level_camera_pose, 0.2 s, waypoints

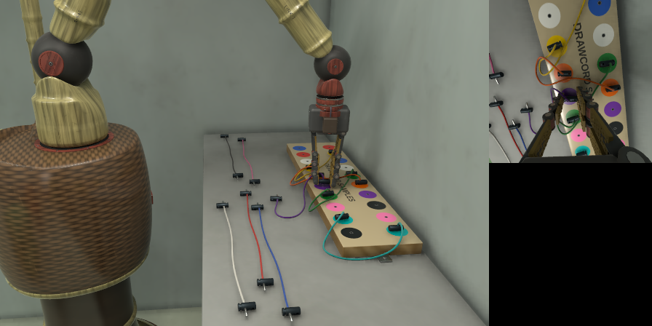R 200 424 959, 1 100 0, 100 -1 -9, 27. Base. Camera 475, 0 37 93, 100 0 0
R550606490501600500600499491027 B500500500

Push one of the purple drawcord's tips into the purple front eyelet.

R550607490500600500600500491038
